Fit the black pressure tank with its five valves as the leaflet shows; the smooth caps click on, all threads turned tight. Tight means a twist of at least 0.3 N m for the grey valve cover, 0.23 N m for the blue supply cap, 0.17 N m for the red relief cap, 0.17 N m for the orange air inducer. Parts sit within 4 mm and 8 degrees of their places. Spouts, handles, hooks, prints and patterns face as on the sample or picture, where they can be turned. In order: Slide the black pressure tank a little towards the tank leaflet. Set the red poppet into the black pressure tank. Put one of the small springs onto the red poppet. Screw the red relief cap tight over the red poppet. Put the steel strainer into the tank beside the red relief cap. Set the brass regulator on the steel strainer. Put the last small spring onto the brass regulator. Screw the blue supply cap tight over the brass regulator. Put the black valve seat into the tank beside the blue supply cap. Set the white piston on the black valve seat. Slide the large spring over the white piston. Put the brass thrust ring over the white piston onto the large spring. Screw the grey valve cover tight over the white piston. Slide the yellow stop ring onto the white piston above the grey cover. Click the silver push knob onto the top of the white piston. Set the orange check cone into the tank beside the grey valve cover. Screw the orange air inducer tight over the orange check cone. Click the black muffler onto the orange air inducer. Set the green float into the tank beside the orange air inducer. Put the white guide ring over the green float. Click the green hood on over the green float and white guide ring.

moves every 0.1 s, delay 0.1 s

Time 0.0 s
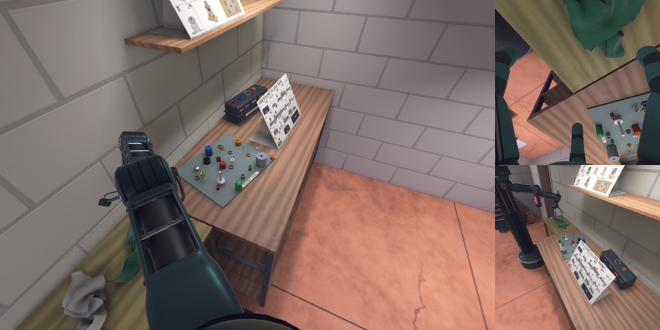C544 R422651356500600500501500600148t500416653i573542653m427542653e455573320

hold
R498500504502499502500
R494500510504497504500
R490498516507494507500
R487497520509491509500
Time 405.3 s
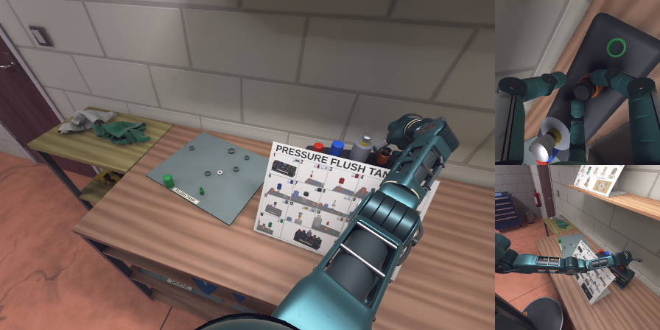C544 R616615394514587548476550417038t500474652i524514652m476514652e558583306

R489465500500499500500
R478460499500497500500
R465464499499495500500
R455471499499494500500
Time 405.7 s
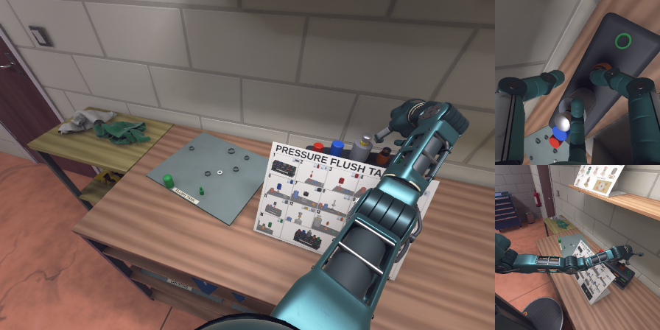C544 R610600394513587549479550416039t500473653i524514652m476514652e556584307

R448479499499493500500
R446484499499493501500
R445488499499492501500
R445489499499492501500
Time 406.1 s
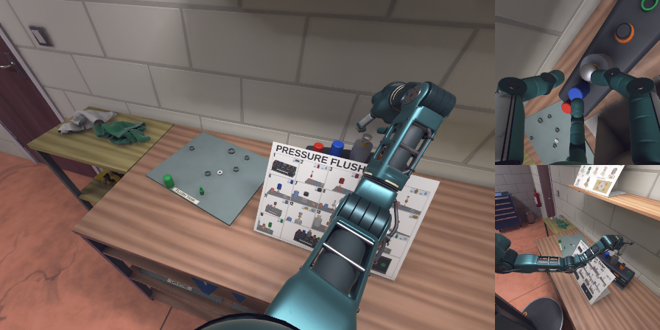C544 R589591393508587549487549414039t500473653i524514652m476514652e549592311

R445490499498491501500
R444491499498491500500
R444491499499490500500
R445492499499490501500
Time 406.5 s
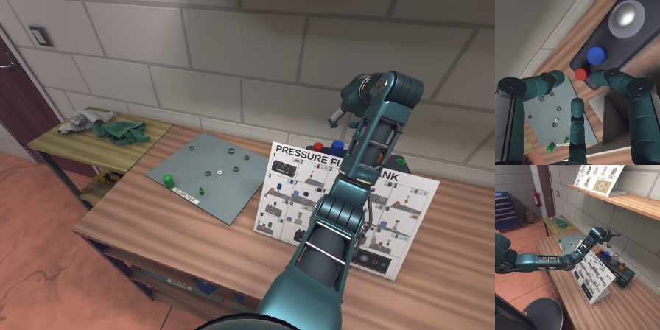C544 R568587393503588548496548412039t500473653i524514652m476514652e542595314

R445491499499490501500
R445492499499490500500
R445493499499490500500
R445493499499489500500
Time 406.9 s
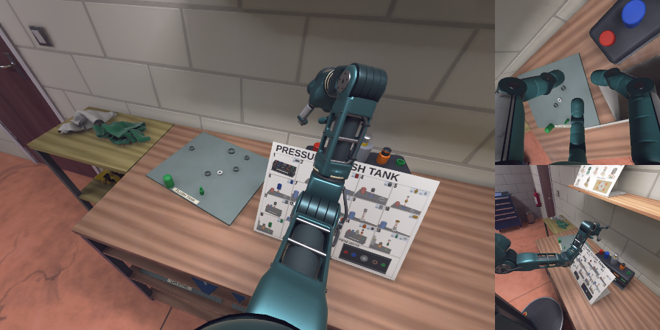C544 R542584393495588547511547412039t500473653i524514652m476514652e530597319

R445493499499488500500
R445493499498486500500
R445494499499485501500
R445494499499485501500
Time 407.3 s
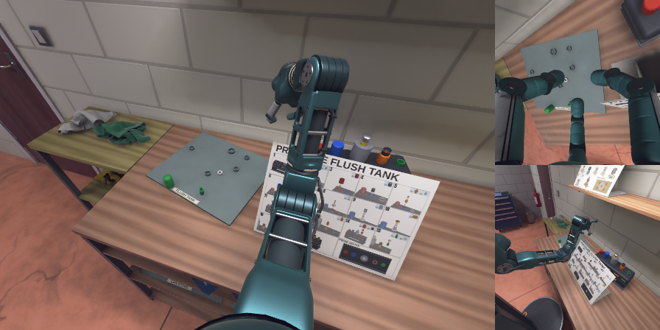C544 R521581393489589544524546414039t500473653i524514652m476514652e523596323

R445495499499486500500
R445495499499486500500
R445496499499489500500
R444496499499491500500
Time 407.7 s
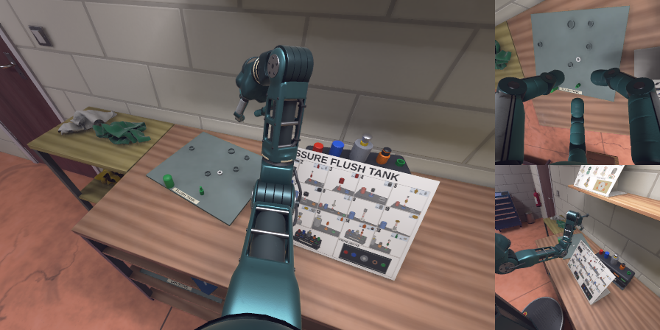C544 R498579392480590540542545421039t500473653i524514652m476514652e512594326

R444496498500491500500
R445497498500490500500
R444498499499491500500
R444498499499493500500
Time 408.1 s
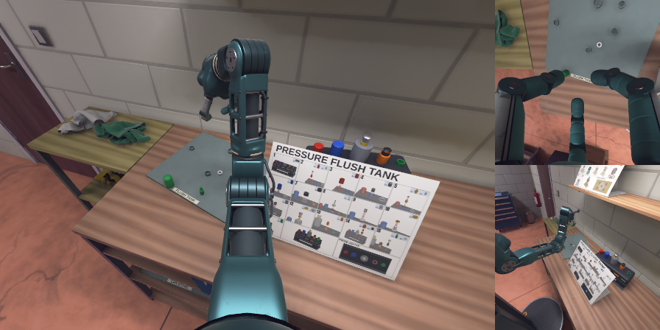C544 R474577392475590536552544427039t500473653i524514652m476514652e498592328

R444498499500493499500
R445498499500492499500
R445499499500491500500
R445499499500490500500
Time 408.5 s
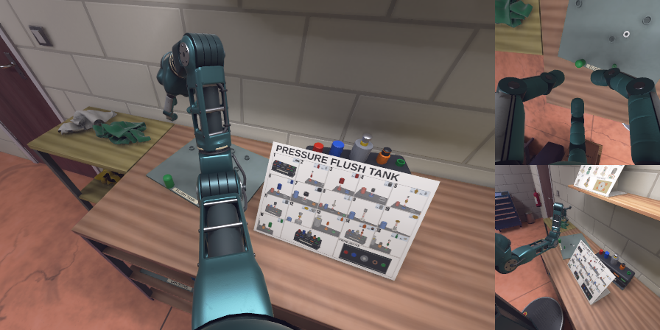C544 R450577392472591531561542433039t500473653i524514652m476514652e483588328

R445500499500490500500
R445501499500491500500
R445504499500491500500
R448506498500492500500
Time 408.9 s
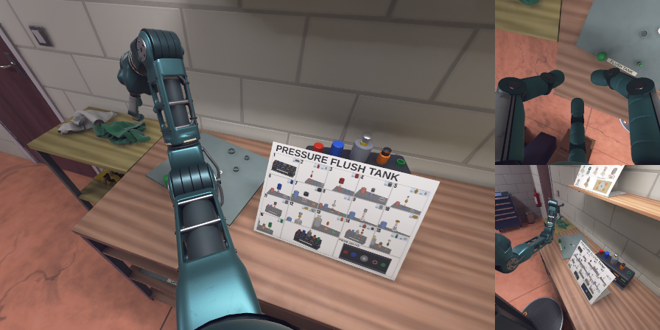C544 R427577391469591526570541442039t500473653i524514652m476514652e471583326

R460509498500494500500
R474511499500496500500
R487508500
hold
